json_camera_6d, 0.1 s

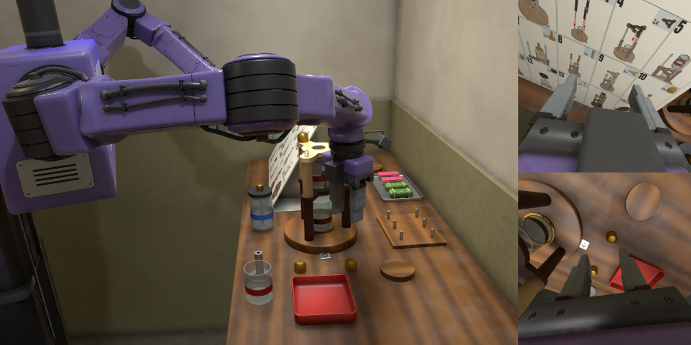R 180 79 917, 7 93 36, 58 25 -77, 42. L 42 -115 1280, 73 55 39, 24 33 -91, 80. Camera 541, -7 -93 -36
{"right": {"position": [0.180, 0.079, 0.917], "rotation": [0.811, -0.264, 0.522, 0.581, 0.253, -0.774], "gripper": 0.042}, "left": {"position": [0.042, -0.115, 1.280], "rotation": [0.636, -0.764, -0.107, 0.242, 0.329, -0.913], "gripper": 0.080}}

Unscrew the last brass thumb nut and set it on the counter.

{"right": {"position": [0.162, -0.008, 0.918], "rotation": [0.945, -0.178, 0.273, 0.318, 0.318, -0.893], "gripper": 0.042}, "left": {"position": [0.042, -0.115, 1.281], "rotation": [0.636, -0.764, -0.107, 0.242, 0.329, -0.913], "gripper": 0.080}}
